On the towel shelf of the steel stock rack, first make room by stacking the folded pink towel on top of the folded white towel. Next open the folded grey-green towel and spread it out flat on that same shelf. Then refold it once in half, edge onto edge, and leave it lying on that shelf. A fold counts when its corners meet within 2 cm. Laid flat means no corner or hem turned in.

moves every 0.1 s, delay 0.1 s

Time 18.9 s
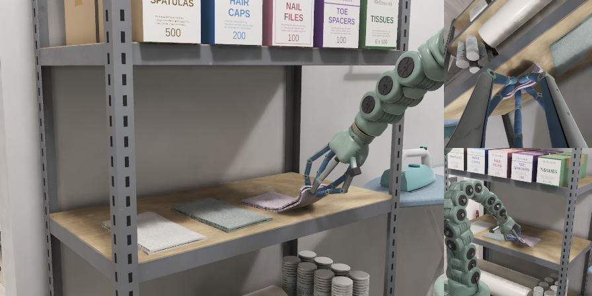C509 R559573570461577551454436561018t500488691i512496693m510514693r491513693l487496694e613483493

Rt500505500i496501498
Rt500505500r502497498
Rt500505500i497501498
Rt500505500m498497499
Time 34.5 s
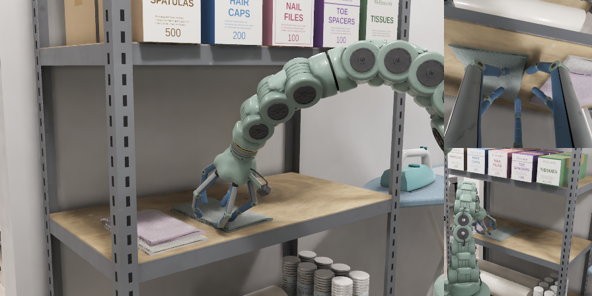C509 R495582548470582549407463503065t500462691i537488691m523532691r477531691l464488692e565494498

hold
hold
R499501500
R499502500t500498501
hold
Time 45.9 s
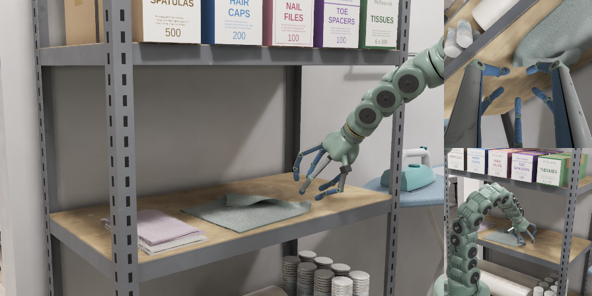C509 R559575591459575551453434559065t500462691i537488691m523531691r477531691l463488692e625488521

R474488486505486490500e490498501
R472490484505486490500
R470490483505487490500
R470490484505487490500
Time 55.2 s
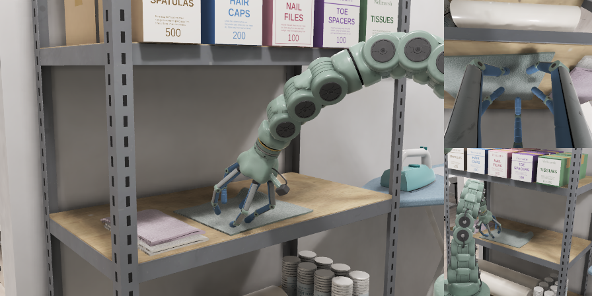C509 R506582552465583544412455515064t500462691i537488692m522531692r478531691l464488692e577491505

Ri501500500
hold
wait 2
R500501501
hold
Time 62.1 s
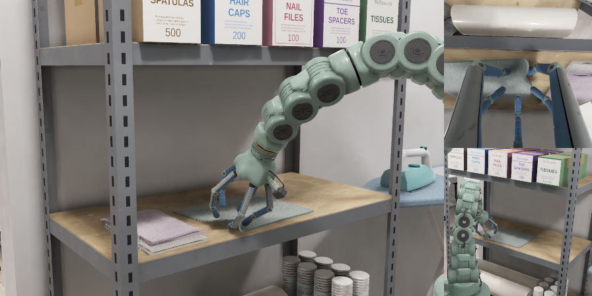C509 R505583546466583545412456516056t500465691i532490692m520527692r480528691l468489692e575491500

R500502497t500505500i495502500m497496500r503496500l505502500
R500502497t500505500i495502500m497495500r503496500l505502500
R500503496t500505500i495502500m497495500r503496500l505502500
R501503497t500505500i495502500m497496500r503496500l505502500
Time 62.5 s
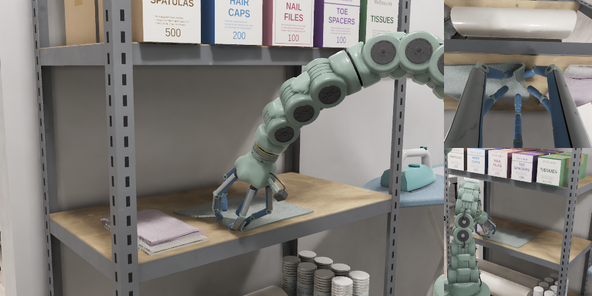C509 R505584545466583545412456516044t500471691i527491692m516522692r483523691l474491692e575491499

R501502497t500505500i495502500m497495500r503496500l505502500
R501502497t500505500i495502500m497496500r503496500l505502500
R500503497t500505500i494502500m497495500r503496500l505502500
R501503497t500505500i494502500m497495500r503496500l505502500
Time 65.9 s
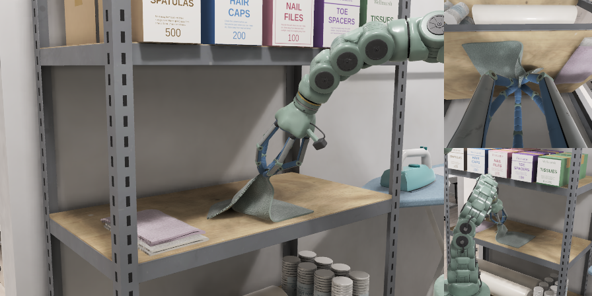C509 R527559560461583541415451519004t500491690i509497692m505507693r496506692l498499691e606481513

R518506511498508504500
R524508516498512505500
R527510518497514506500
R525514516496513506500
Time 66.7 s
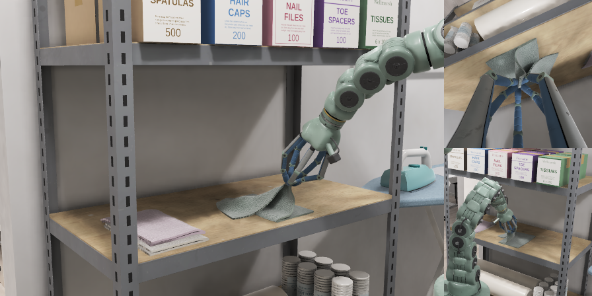C509 R545569572463581545436442551004t500491690i509497692m505507693r496506691l498499691e616483514

R515520513494513508500
R514522511494513507500
R510520508495510506500
R507516506496508504500
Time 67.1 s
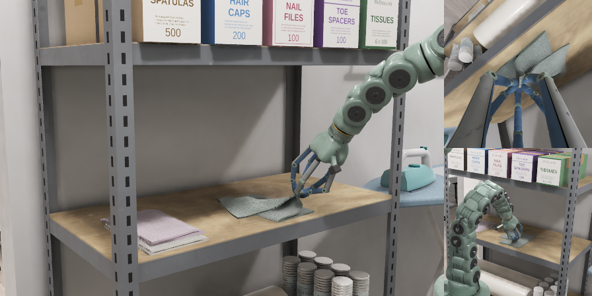C509 R551578577463581545454442567004t500491690i509497692m505507693r496506691l498499691e618486516

R504513503498505503500
R503511502499503502500
R502507501499502501500
hold
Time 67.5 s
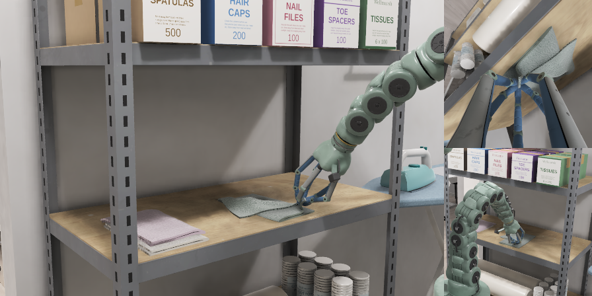C509 R553582579462581546461442571004t500491690i509497692m505507693r496506691l498499691e616487517

R500502500
hold
hold
hold
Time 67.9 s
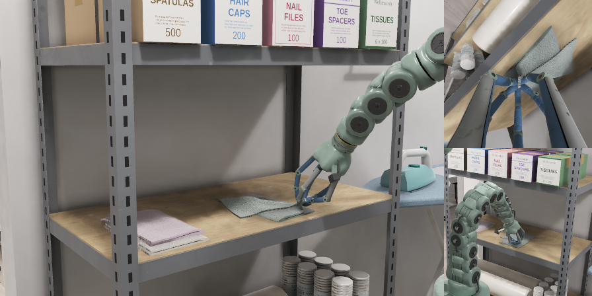C509 R553583579462581545462442572004t500491690i509497692m505507693r496506691l497499691e616488518

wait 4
Rt500524487i461513476m475465474r523469477l536512476
R500501500t500504495i486505490m491487489r507490491l510503491
R501500501t500480500i516495498m510513497r489515499l478493499
R502499502t500476502i526492500m517523499r482525501l468490501
R504497504t500470503i528491501m518525501r480527502l464488503
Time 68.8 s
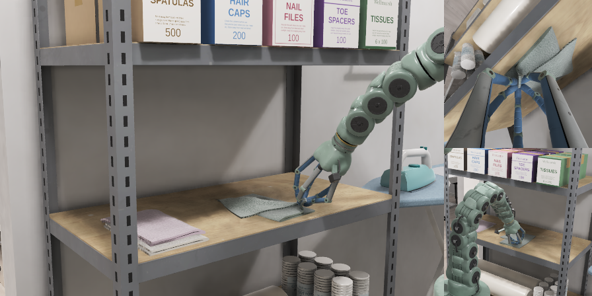C509 R553583579462581545461442572011t500487688i512496690m507510690r494508689l495498688e616488518

R506496505t500487501i515495501m510514501r490514501l483494501
R509496507i503499500m502503500r498503500
R510495507501500500500l501500500
R508492505503497500500
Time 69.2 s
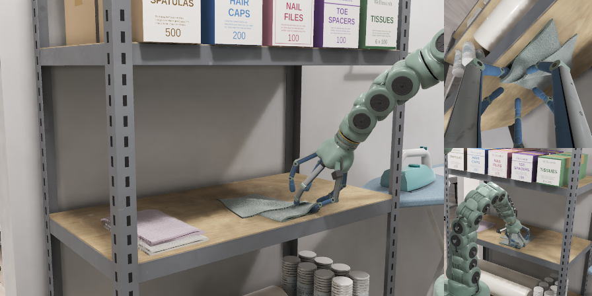C509 R556581581462581545461442572067t500461691i538488691m524533691r476532691l462488691e620488519

R504488502507494499500t500501500
R502485501510491498500l501500500
R498484498511489497500
R490485495509488495500
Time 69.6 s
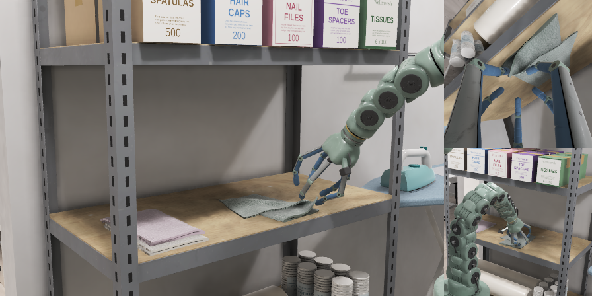C509 R558576583460577549455436563065t500462691i536488691m523532691r477531691l463488691e624487517

R482487490506487492500e498498501
R475489488505487491500e493499505
R474491486505487490500e485498503
R471491485505487490500
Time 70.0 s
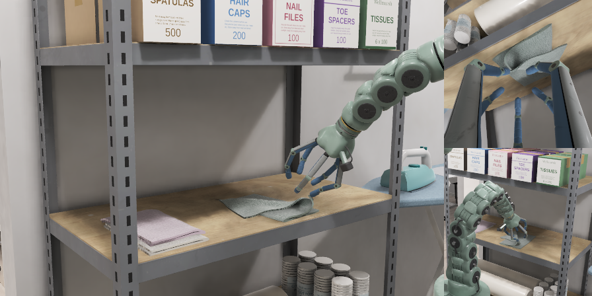C509 R551570579458576550438436546065t500462691i536488691m523532691r477531691l464488691e623486516

R472490485505487490500
R472491484504487489500
R471491485505487490500
R471494485504489491500
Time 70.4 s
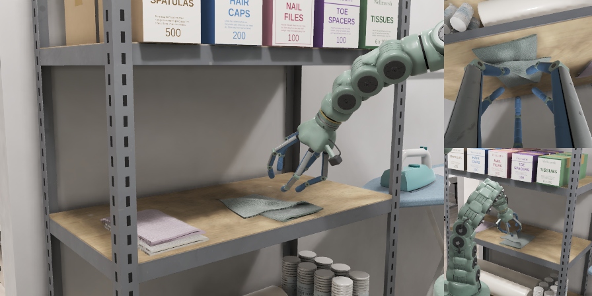C509 R539566572461579547421445528065t500462691i536488691m523532691r477531691l464488691e615484516

R470496484504491493500
R465503483
R459508481
R458509481
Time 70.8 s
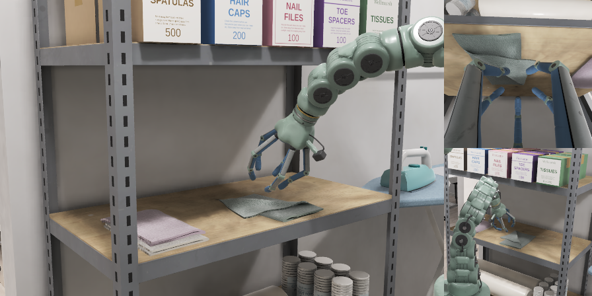C509 R526565566463581545413453514065t500462691i536488691m523532691r477531691l464488691e601484514

R464509483
R474507487500499501500
R484503493
R492502497
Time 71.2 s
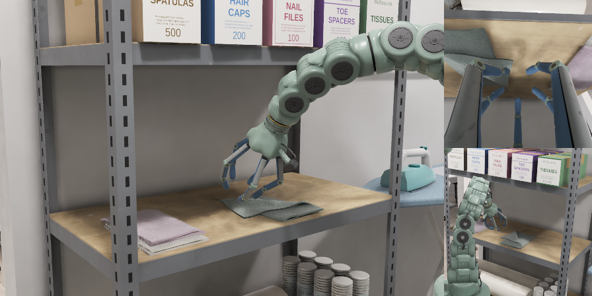C509 R510569559463581546413453514065t500462691i536488691m523532691r477531691l464488691e586486509

hold
hold
hold
hold
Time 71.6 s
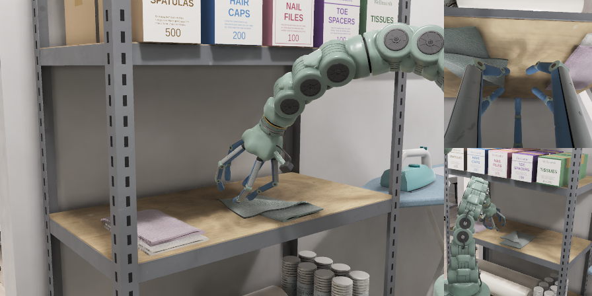C509 R508570558463581545413452514065t500462691i536488691m523532691r477531691l464488691e584487508

hold
hold
R501499501
hold
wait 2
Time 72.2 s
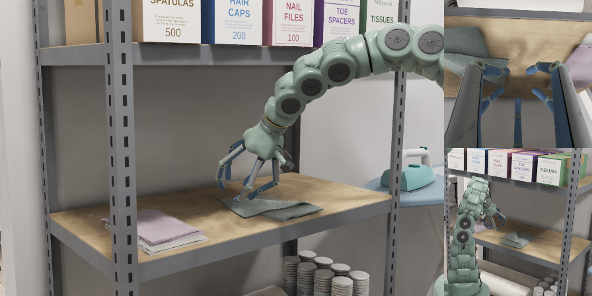C509 R509569558463581545413452514065t500462691i536488691m523532691r477531691l464488691e585487509

R498502505502502496500
R497504510504505493500
R495507514505507490500
R496507518506508488500
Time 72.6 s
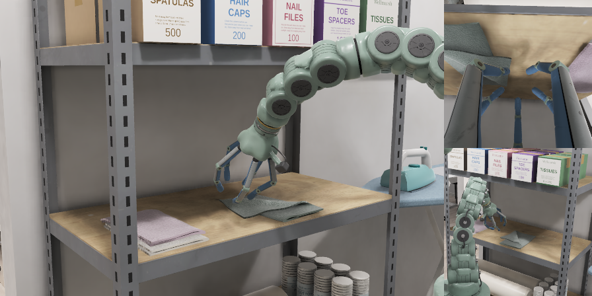C509 R508571561470582550411458516065t500462691i536488691m523532691r477531691l464488691e580488508

R493509519507508487500
R493508519508509488500
R494509518508509488500
R495511516508508488500
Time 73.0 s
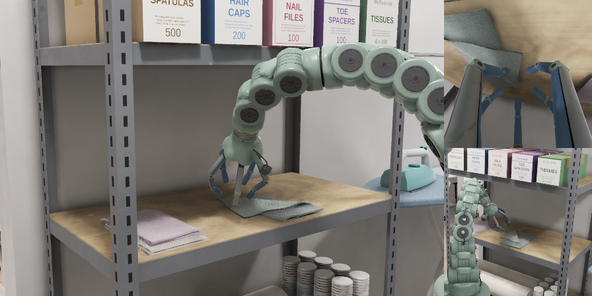C509 R507574570492580559407473525065t500462691i536488691m523532691r477531691l464488691e562495505

R496513512506506491500
R498515508503503496500
R501513503
R502511501
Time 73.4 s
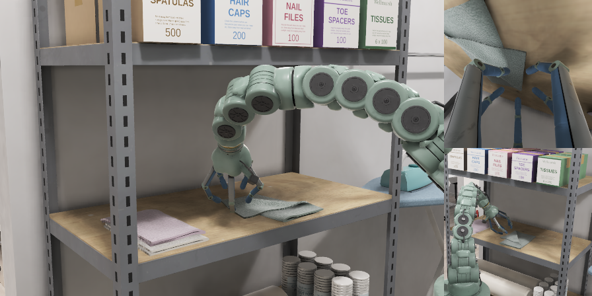C509 R507579575505577564406481530065t500462691i536488691m523532691r477531691l464488691e549505504

R503507501
R505503502
R506500503500500500500
R505499503500500499500
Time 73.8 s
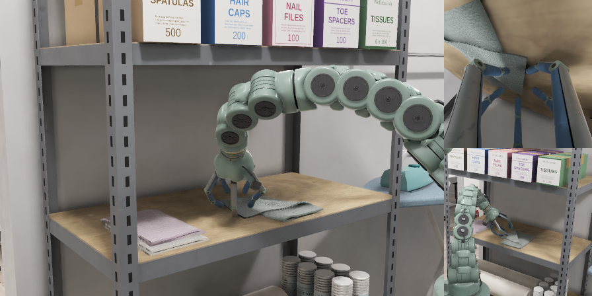C509 R508582575505576564406481530065t500462691i536488691m523532691r477531691l464488691e550506505

R503497502501500498500
R501494501502500497500
R501493501502500497500
R501494500501500497500
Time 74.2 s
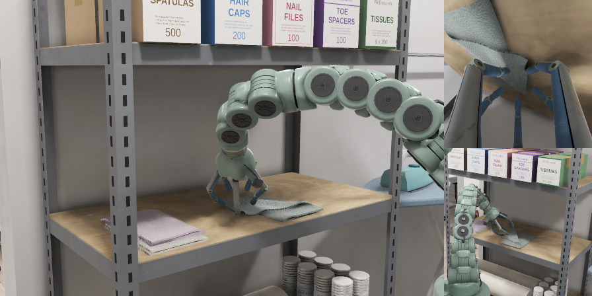C509 R510580576507575566406483529065t500462691i536488691m523532691r477531691l464488691e550506504

R502494500
R502494500501500498500
R503493502
R502494502
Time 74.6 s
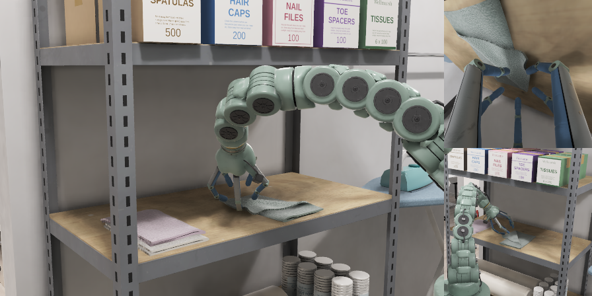C509 R511577577509574567405486529065t500462691i536488691m523532691r477531691l464488691e549505503

R503494502
R504495502
R505499503499501502500
R506503503497501505500
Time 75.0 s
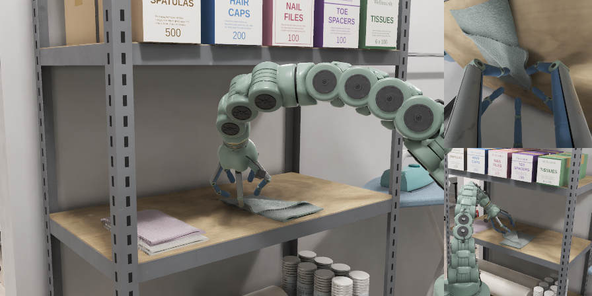C509 R512575578509574567405486529065t500462691i536488691m523532691r477531691l464488691e550504504

R506506503496500507500
R507507503496500508500
R504508503496500509500
R505508501496500508500
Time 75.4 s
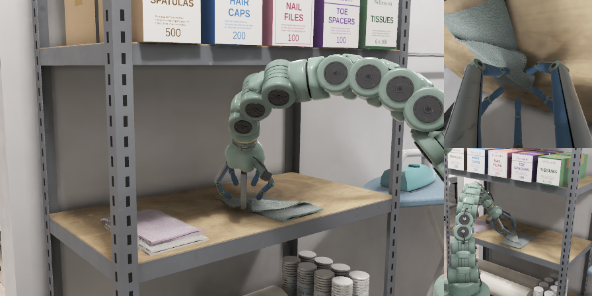C509 R514578579502578563408477531065t500462691i536488691m523532691r477531691l464488691e557500507

R504506501496499509500e522494515
R504506501496500508500e522496515
R501504500497500505500e511498508
Re504498502
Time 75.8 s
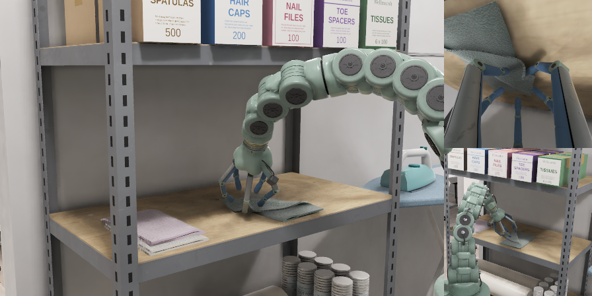C509 R515581579492581558411468532065t500462691i536488691m523532691r477531691l464488691e565498513

hold
hold
R501501499t500502500i498501500m499499500r501498500l502501500
R501502498t500504500i496501500m498497500r503496500l504501500
R501502497t500504500i496501500l504501500
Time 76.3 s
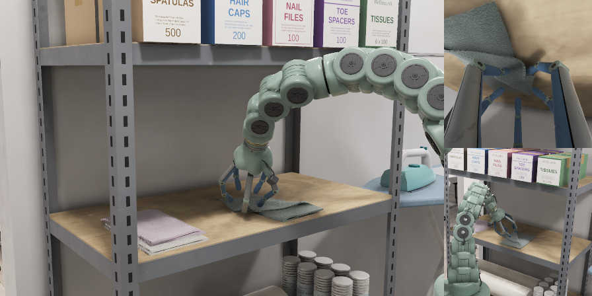C509 R515581579492581558411468532064t500462691i536488691m523531691r477531691l464488691e566498513

R501502497t500504500i496501500m498497500r503497500l504501500
R501502497t500504500i496501500m498497500r502497500l504501500
R501502497t500504500i496501500m498497500r502497500l504501500
R501502496t500504500i496501500m498497500r502497500l504501500
